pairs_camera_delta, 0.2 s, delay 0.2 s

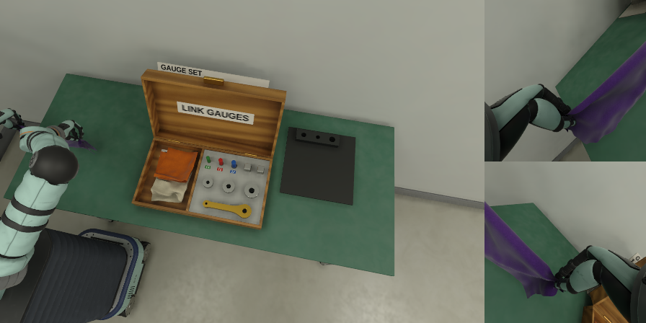R -611 -93 1048, 0 36 93, 20 -92 35, 0, tips 12 30 105, 18 40 105, 1 42 106. L -832 -134 1064, 0 36 93, -19 91 -36, 0, tips 12 -31 105, 18 -41 105, 4 -41 105. Base. Camera 1107, 0 -36 -93

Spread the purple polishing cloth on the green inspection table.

R: position x=+0 y=+5 z=+12 thumb thumb_x=+4 thumb_y=+28 thumb_z=-13 index index_x=-3 index_y=-17 index_z=-9 middle middle_x=+3 middle_y=-9 middle_z=-5 | L: position x=-1 y=+5 z=+12 thumb thumb_x=+2 thumb_y=-22 thumb_z=-10 index index_x=-2 index_y=+15 index_z=-8 middle middle_x=+0 middle_y=+6 middle_z=-3 | base forward=+0 left=+0 turn_left=+0.0
